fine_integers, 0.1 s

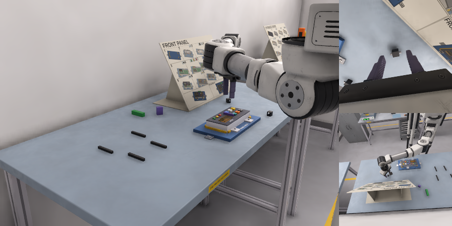R 671 -520 40, -1 1 -100, 79 -62 -2, 52. Base. Camera 101 680 416, 56 -76 -34, -80 -60 0
67051,-52001,4034,-28121,-13648,133,5167,0,0,0

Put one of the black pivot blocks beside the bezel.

66975,-52210,2434,-28099,-13714,135,5167,-4,-20,-1
